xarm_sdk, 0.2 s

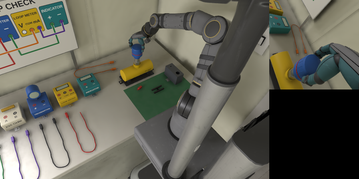R 537 -57 213, -1 -1 -100, 90 43 -1, 52, tips 11 6 104, 18 71 105, 4 72 105. Base. Camera -177 400 882, 54 -34 -77, -52 -85 0
arm.set_servo_cartesian([536.7, -57.0, 213.0, -179.1, 0.0, 115.3])
arm.set_gripper_position(551)
arm.move_thumb(10.7, 6.5, 104.1)
arm.move_index(17.7, 71.2, 105.1)
arm.move_middle(3.8, 71.5, 104.8)
base.move(0.0, 0.0, 0.0)

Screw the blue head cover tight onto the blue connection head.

arm.set_servo_cartesian([536.4, -57.6, 212.1, -179.7, -0.1, 83.3])
arm.set_gripper_position(393)
arm.move_thumb(15.4, 24.6, 103.2)
arm.move_index(17.2, 60.2, 104.3)
arm.move_middle(3.8, 65.6, 104.9)
base.move(0.1, -0.1, 0.0)
